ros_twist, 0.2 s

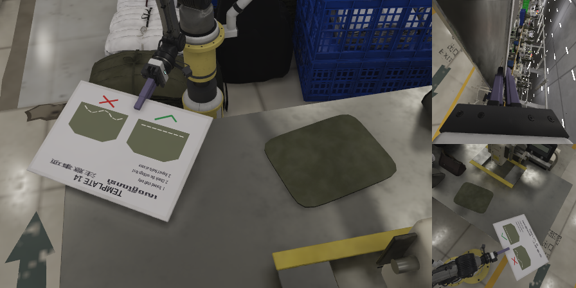R 307 -212 80, 82 -53 -24, 20 -13 97, 4. Camera 1122 -124 884, -62 9 -78, 18 98 -3

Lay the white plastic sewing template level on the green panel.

twist: {linear: {x: 0.003, y: -0.005, z: 0.032}, angular: {x: -0.08, y: -0.17, z: 0.00}}
gripper: {position: 0.005}
